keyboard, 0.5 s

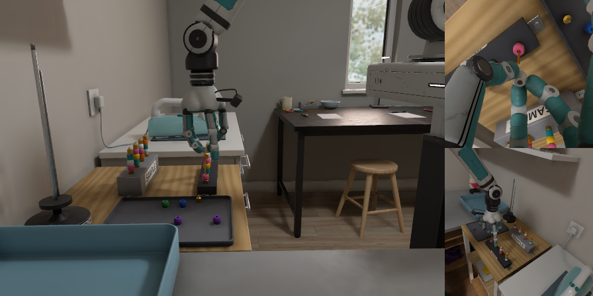R -48 196 808, 0 100 0, -100 0 1, 12, tips 0 -13 146, 90 -29 145, 9 12 147, -8 11 146, -93 -30 143. Base. Camera 313, 0 24 97, 100 2 0

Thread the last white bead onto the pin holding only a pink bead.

> d1 f21 w1 x12 index 1 0 0 little 2 0 1
